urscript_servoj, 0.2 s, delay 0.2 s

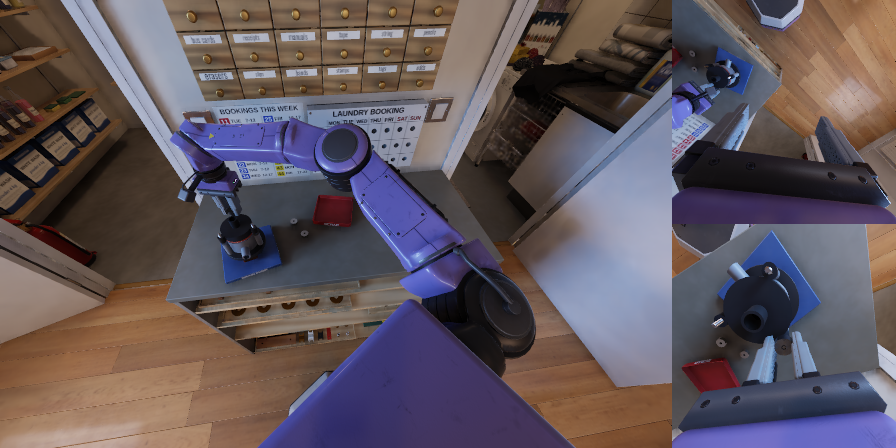R joints 107 11 62 52 89 98 -128, 639 -103 162, 0 0 -100, 73 69 0, 24. L joints 152 -1 14 47 43 -133 61, 540 171 484, 0 0 -100, 0 100 0, 94. Torso joints 779. Base. Head -40 50. Camera 109 -49 630, 49 -41 -77, -64 -77 0
servoj([1.8644, 0.1839, 1.0785, 0.9056, 1.5463, 1.7115, -2.2366]) # right
rq_move(190) # right
servoj([2.6565, -0.0244, 0.2449, 0.8285, 0.7589, -2.3201, 1.0578]) # left
rq_move(0) # left
set_torso([0.779])
set_base([0.000, 0.000, 0.0000])
set_head([-0.6968, 0.8802])

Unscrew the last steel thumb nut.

servoj([1.8653, 0.1907, 1.0806, 0.9142, 1.5448, 1.7093, -2.8658]) # right
rq_move(152) # right
servoj([2.6582, -0.0250, 0.2451, 0.8304, 0.7586, -2.3191, 1.0579]) # left
set_base([0.000, 0.000, 0.0002])
set_head([-0.6954, 0.8799])
